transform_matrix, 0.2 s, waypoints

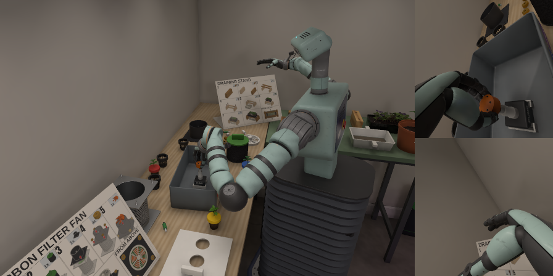R 442 -479 388, 62 77 -15, 78 -62 5, 81, tips 13 -10 103, 18 89 104, 3 90 105. L 437 237 115, 6 10 -99, -87 50 0, 23, tips 12 -23 104, 20 -58 105, 6 -58 105. Base. Camera -148 1176 829, 44 -76 -47, -87 -50 -1
right matrix: 0.052 0.784 0.619 0.442 0.146 -0.619 0.772 -0.479 0.988 0.050 -0.147 0.388; gripper: 0.081; thumb: 0.013 -0.010 0.103; index: 0.018 0.089 0.104; middle: 0.003 0.090 0.105
left matrix: -0.496 -0.866 0.057 0.437 -0.861 0.500 0.095 0.237 -0.111 -0.001 -0.994 0.115; gripper: 0.023; thumb: 0.012 -0.023 0.104; index: 0.020 -0.058 0.105; middle: 0.006 -0.058 0.105
base: 0.000 0.000 0.000

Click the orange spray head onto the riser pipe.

right matrix: 0.052 0.784 0.619 0.442 0.146 -0.619 0.772 -0.479 0.988 0.050 -0.146 0.388
left matrix: -0.500 -0.864 0.054 0.437 -0.860 0.503 0.091 0.237 -0.106 -0.001 -0.994 0.114; gripper: 0.008; thumb: 0.015 -0.047 0.095; index: 0.018 -0.044 0.101; middle: 0.005 -0.045 0.100
